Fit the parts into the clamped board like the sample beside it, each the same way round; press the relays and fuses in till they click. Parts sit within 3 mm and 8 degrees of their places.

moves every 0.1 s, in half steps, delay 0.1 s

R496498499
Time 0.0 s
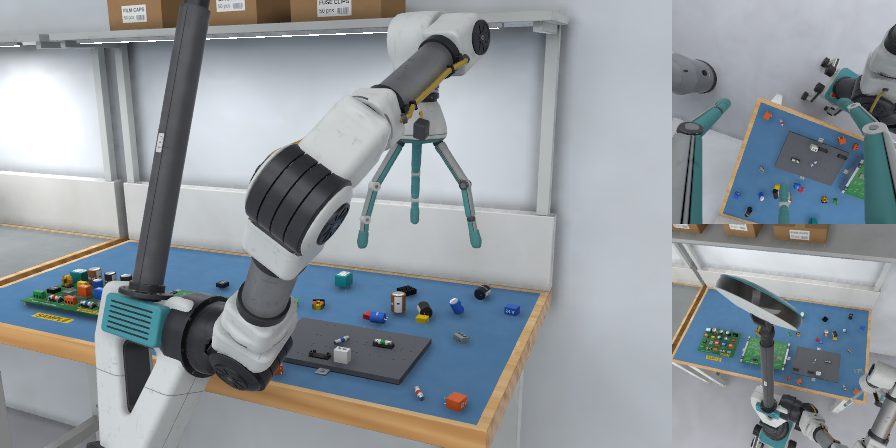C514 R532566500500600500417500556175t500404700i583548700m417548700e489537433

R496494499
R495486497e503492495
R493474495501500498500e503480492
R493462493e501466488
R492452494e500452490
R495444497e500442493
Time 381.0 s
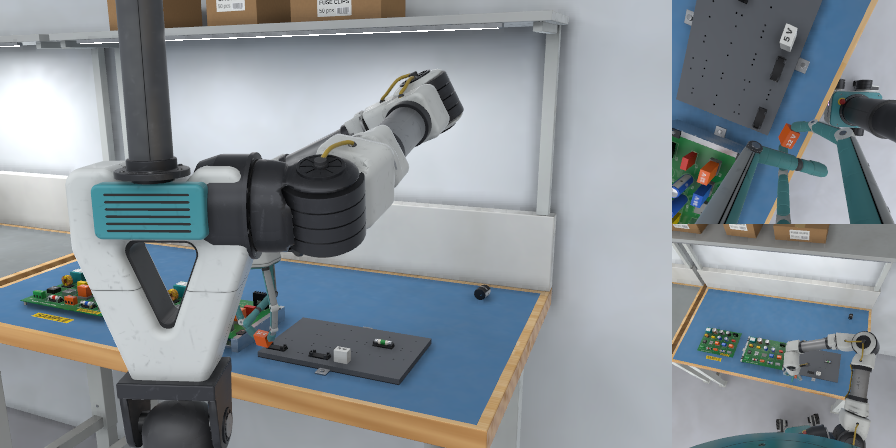C514 R462630557503600502446504416051t500553654i518509701m480510701e539519537

R410466613483492510500
R410466613484492509500
R408468611484492509500
R408472611486492510500
R409476614485494511500
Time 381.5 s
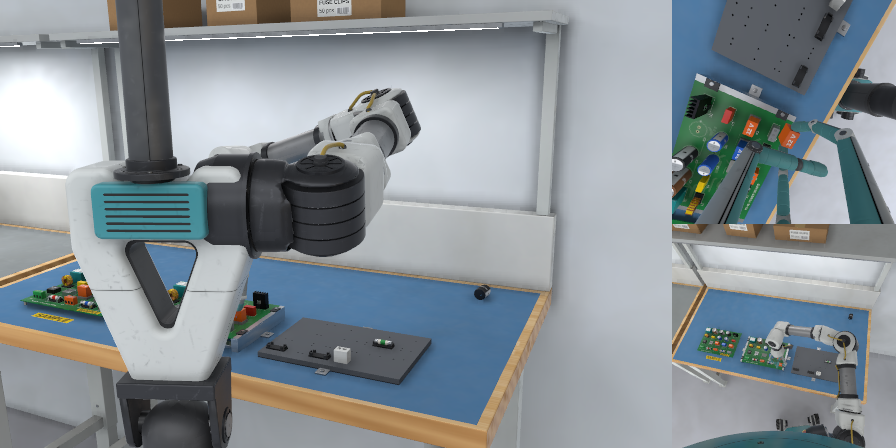C514 R443623580497599489451489413051t500553654i518509701m480510701e522526546

R414486610486494510500
R418494604486494510500
R428510586489496509500
R441528571493496507500
R460544548497498505500
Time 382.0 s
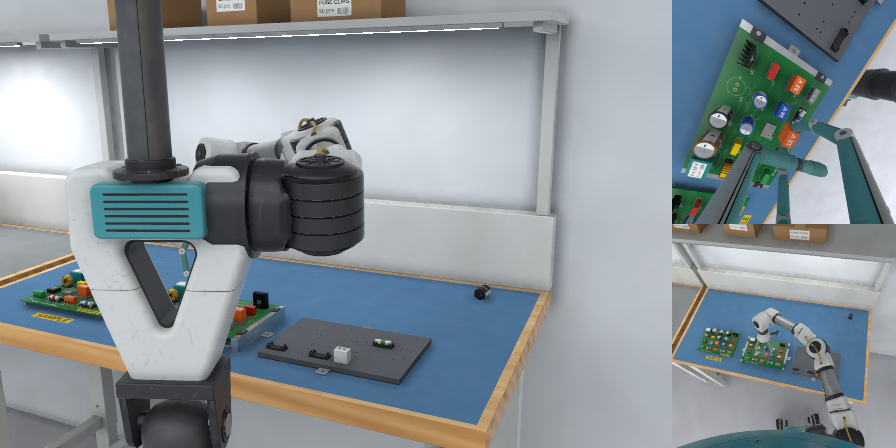C514 R425622601491597477456475413051t500553654i518509701m480510701e494539551

R476548527
R489538512
hold
hold
hold
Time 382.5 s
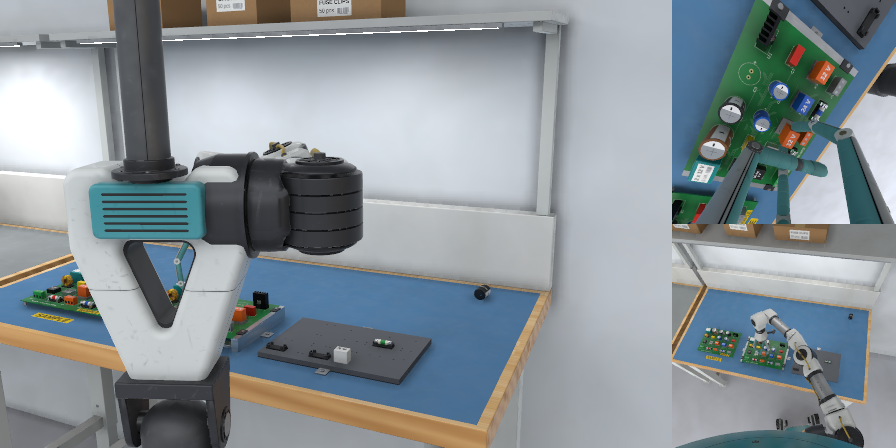C514 R421630607489596476458473413051t500553654i518509701m480510701e478550549

R499498497
hold
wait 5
R499498494
hold
hold
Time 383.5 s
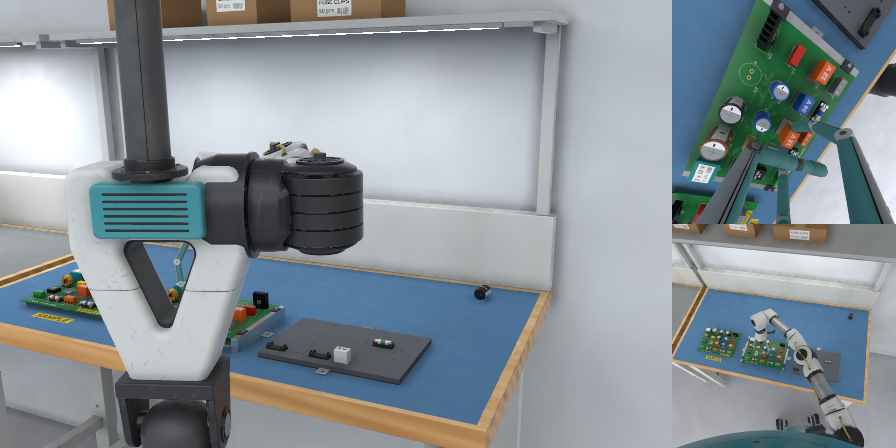C514 R421630607489596476458474413051t500553654i518509701m480510701e478550549

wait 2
R501500496
R502500497
R502502497
hold
R498502496
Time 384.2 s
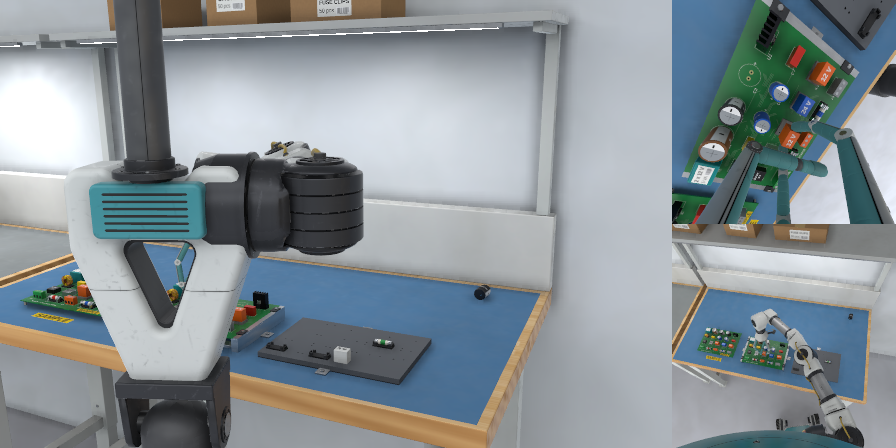C514 R422630607489596476458474413051t500553654i518509701m480510701e479550550

R498502496
R496504495
hold
R498502496
R498502496
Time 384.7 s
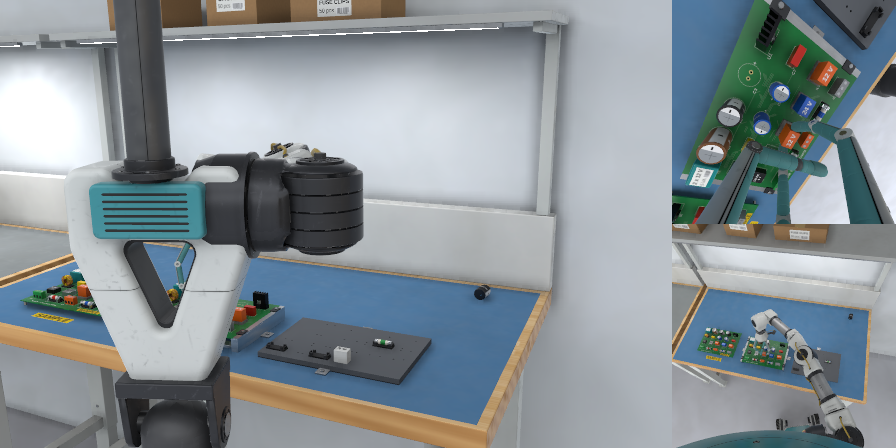C514 R421631607489596476457474413051t500553654i518509701m480510701e479550549

hold
hold
hold
R499498497
hold
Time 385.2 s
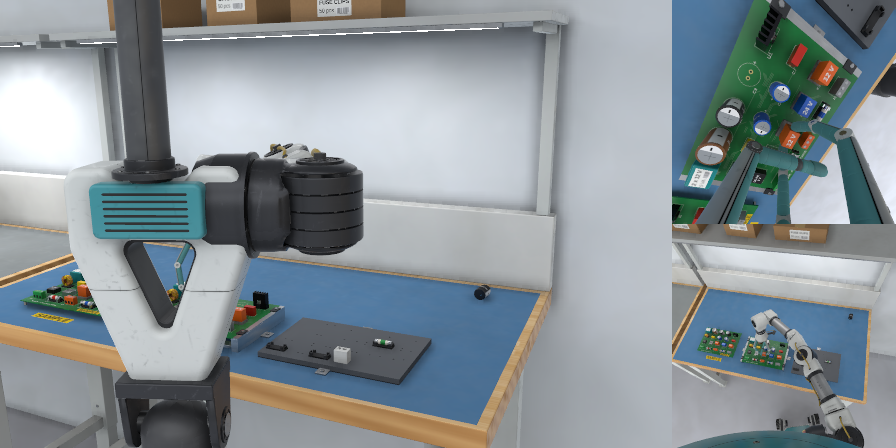C514 R421632607489596476457474413051t500553654i518509701m480510701e478551549

hold
hold
hold
R498500496
hold
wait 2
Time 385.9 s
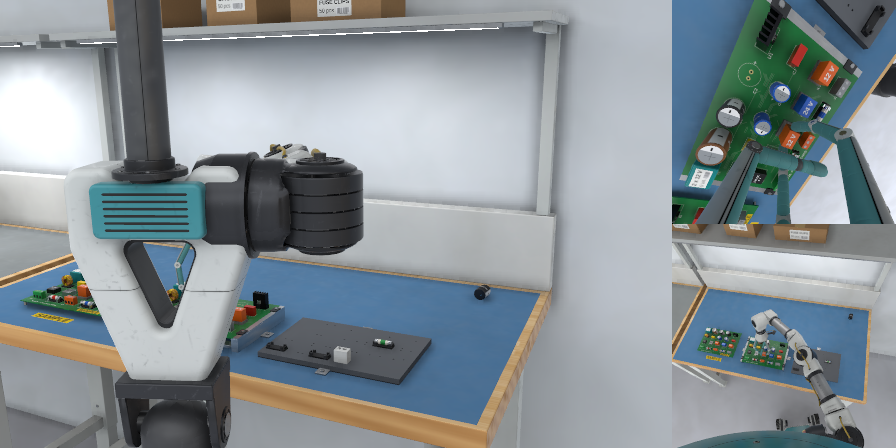C514 R421632607489596476457474413051t500553654i518509701m480510701e478551549

hold
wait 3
Ri506503500m494504500
hold
Ri505503499m494504500
Ri504503499
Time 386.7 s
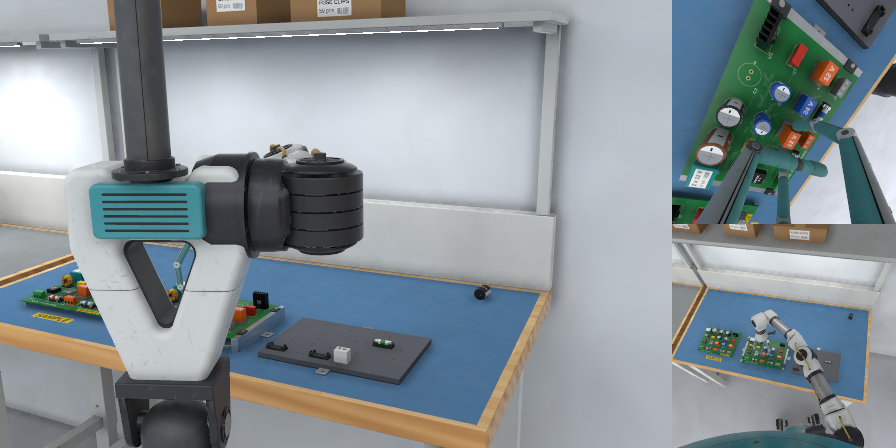C514 R421632607489596476457474413057t500553654i522511701m476512701e478551549

Ri502502499m500501499
Ri501502500
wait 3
R501490496
R501482496
R499474497
